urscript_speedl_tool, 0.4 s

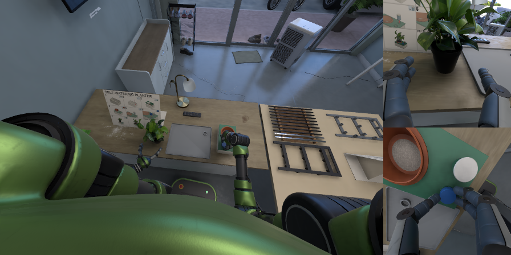R 229 850 319, 0 100 0, 36 0 -93, 23, tips 0 -20 144, 12 20 147, -12 20 146. L -292 875 301, 19 26 95, 98 0 -19, 125, tips 0 71 146, 12 -70 147, -12 -70 146. Base. Head 11 62. Camera 956, 0 88 47, 100 0 0

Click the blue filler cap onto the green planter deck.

speedl(in_tool([-0.001, 0.000, 0.033, 0.00, 0.00, 0.00]), a=5) # right
rq_move(239) # right
set_thumb([0.000, 0.000, 0.000]) # right
set_index([0.000, 0.000, 0.000]) # right
set_middle([0.000, 0.000, 0.000]) # right
speedl(in_tool([0.000, 0.000, 0.000, 0.00, 0.00, 0.00]), a=5) # left
rq_move(4) # left
set_thumb([0.000, 0.000, 0.000]) # left
set_index([0.000, 0.000, 0.000]) # left
set_middle([0.000, 0.000, 0.000]) # left
set_base([0.000, 0.000, 0.000])
set_head([0.00, 0.00])
